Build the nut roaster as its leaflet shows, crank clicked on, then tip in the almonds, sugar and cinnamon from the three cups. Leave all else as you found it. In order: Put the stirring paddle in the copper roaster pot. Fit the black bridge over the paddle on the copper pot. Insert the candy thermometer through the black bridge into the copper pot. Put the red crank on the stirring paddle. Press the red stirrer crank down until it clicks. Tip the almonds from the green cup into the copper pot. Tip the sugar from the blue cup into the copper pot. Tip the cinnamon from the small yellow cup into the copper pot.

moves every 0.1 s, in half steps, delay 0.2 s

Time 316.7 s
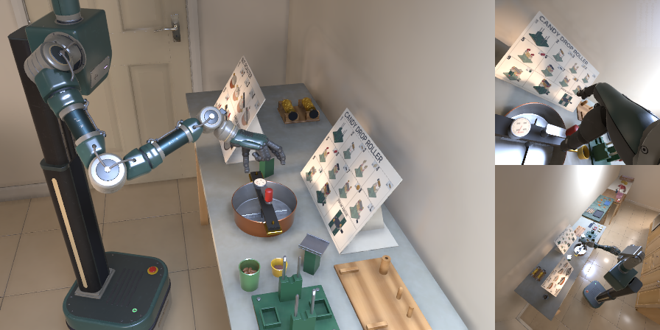C535 R512705546534593486593465496096t515488623i523603625m506606626r490541566l479539560e405684506

R486502470514516492500t500505502i500497501m500495500
R474508436526532482500
R465514415534540478500i500498500
R464516416535540477500t500506501m500499500r500500499
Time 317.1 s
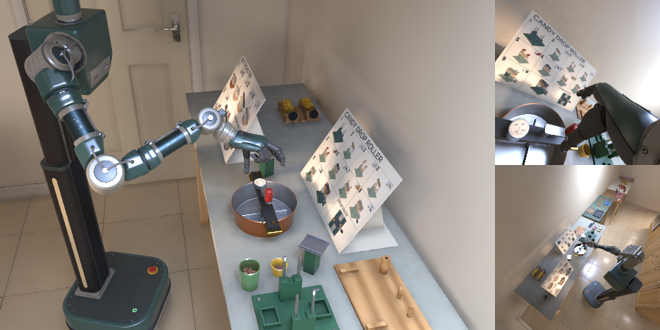C535 R510705540538592490590461483095t515492624i523601626m506603625r490541566l479539560e399687505

R466520419534542478500t500500499i500502499m500499500e429528495
R468524421534542478500t500503501i500503499m500497500e434526501
R468526421534542478500t500511502i500499500m500492500r500500497l500500498
R466530419534540478500t500498500i501506498m500501500r500500501l501500500
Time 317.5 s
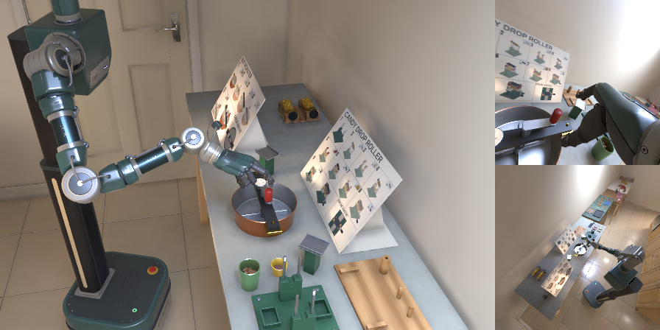C535 R504709523551586499574456449089t515495625i523598627m506601625r490541566l479539560e385693504

R466534419534542478500i501507498m500502500r500500501l500500501
R468536421534542478500l500500501
R467540424534542478500m500501500e459528535
R466544422534542478500i500502499e467526536
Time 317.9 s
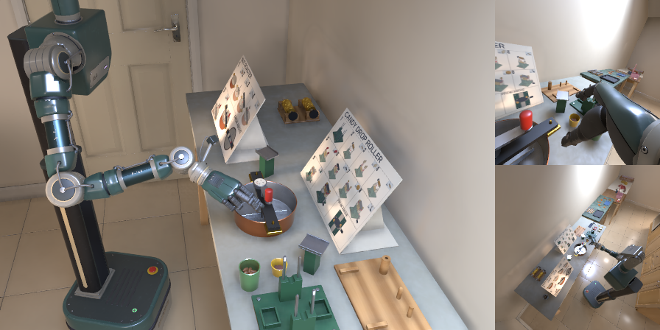C535 R498715506564577503549463421091t515494625i524601626m506600625r490540566l479539560e373699509

R468548421534542478500e474526541
R469550423534540478500e483526547
R469552425534540478500e492522545
R469552430531538481500
